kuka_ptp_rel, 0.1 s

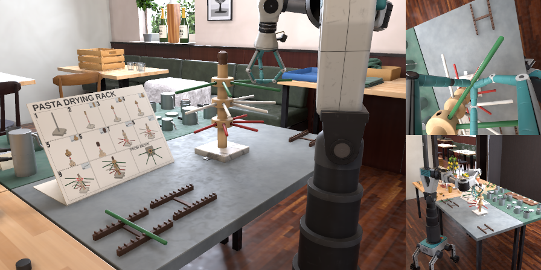R joints 99 118 -89 133 -100 97 85, 234 -497 248, 7 -19 -98, -32 93 -21, 4, tips 0 -13 166, 5 4 167, -4 4 167. Torso joints 370. Base. Camera 81 817 470, 26 -92 -29, -96 -27 -1

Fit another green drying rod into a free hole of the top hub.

PTP_REL {A1 -0.08, A2 -0.59, A3 -0.05, A4 -0.16, A5 -0.01, A6 -0.03, A7 0.44}
GRIP(0.0)
